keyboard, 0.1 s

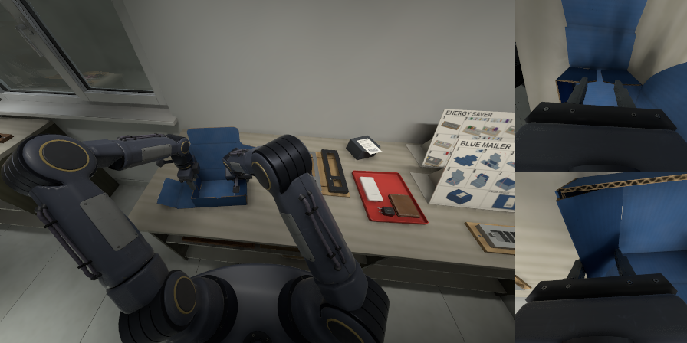R -78 656 494, 1 95 31, -100 3 -6, 50. L -284 621 459, 0 100 3, -5 -3 100, 50. Base. Head 0 50. Camera 1514, 0 77 64, 100 0 0

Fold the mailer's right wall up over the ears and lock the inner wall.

R> x1 L> z2
